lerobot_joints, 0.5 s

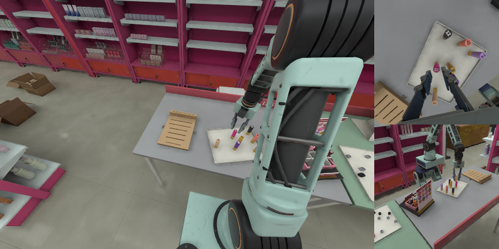R joints -11 27 -17 111 11 43 17, 481 -26 112, 0 -1 -100, -49 -87 0, 32. Torso joints 361. Base. Camera -5 151 672, 62 14 -77, 22 -98 0
{"j1.pos": -11.3, "j2.pos": 26.8, "j3.pos": -17.5, "j4.pos": 111.2, "j5.pos": 10.9, "j6.pos": 43.3, "j7.pos": 17.0, "grip.pos": 23, "t1.pos": 360.8, "forward.pos": 0.0, "left.pos": 0.0, "turn_left.pos": 0.0}

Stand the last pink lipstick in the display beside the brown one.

{"j1.pos": -10.5, "j2.pos": 28.5, "j3.pos": -16.8, "j4.pos": 111.7, "j5.pos": 11.9, "j6.pos": 41.1, "j7.pos": 16.0, "grip.pos": 23, "t1.pos": 360.8, "forward.pos": 0.0, "left.pos": 0.0, "turn_left.pos": 0.0}
